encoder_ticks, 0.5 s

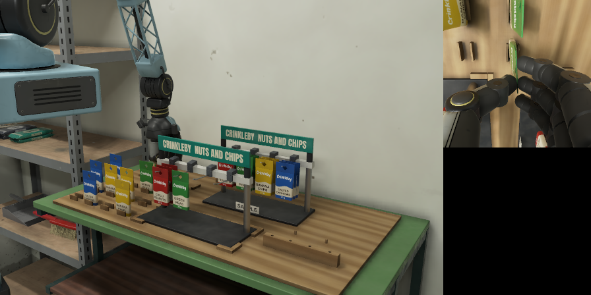R joints -41 62 -7 99 17 14 5, 619 393 133, 11 3 -99, 95 29 11, 0, tips 0 -11 176, 30 8 178, 0 10 179, -30 8 177. Torso joints 873. Camera -186 -925 614, 60 75 -26, 78 -62 0
1577,2757,1967,3171,2241,2205,2108,0,0,-11,176,30,8,178,0,10,179,-30,8,177,873

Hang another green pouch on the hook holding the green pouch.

1571,2725,1962,3193,2238,2216,2110,0,0,-7,174,30,5,177,0,5,177,-30,8,177,873
